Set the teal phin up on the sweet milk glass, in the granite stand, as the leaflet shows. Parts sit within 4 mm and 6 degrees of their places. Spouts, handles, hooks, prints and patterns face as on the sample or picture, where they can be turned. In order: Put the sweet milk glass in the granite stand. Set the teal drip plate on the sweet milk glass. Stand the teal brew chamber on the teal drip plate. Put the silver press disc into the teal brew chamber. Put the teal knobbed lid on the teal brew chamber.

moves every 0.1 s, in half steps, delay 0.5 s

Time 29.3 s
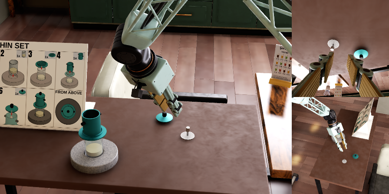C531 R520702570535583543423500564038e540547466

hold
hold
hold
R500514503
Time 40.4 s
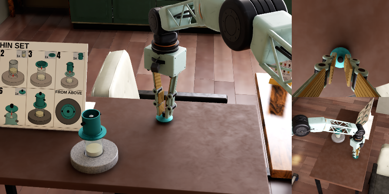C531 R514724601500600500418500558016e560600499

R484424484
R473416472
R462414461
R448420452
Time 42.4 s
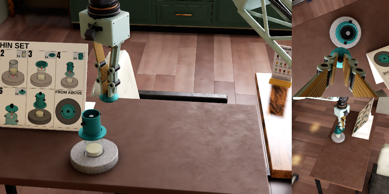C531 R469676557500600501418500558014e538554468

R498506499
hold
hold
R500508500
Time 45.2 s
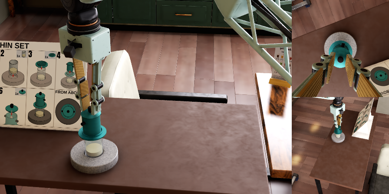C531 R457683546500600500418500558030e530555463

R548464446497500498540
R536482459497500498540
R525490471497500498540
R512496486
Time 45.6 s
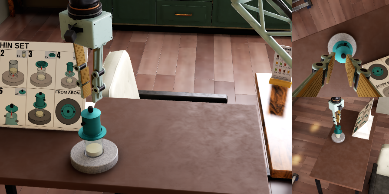C531 R462668541499600501418499558030e536538455

hold
hold
hold
hold
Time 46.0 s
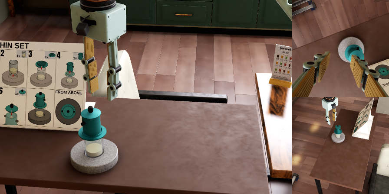C531 R470660531499600501418498558070e542526449

hold
hold
hold
hold
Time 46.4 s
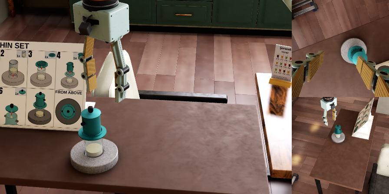C531 R471660530500600500418500558090e542526449

hold
hold
hold
hold
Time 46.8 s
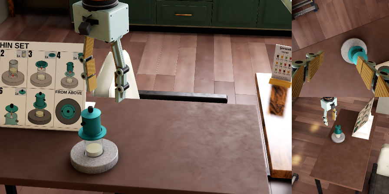C531 R471660530500600500418500558090e542527449

hold
hold
hold
hold
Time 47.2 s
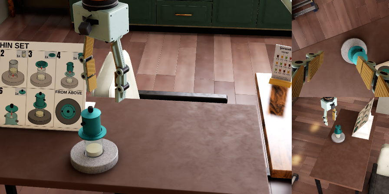C531 R471660530500600500418500558090e542527449

done
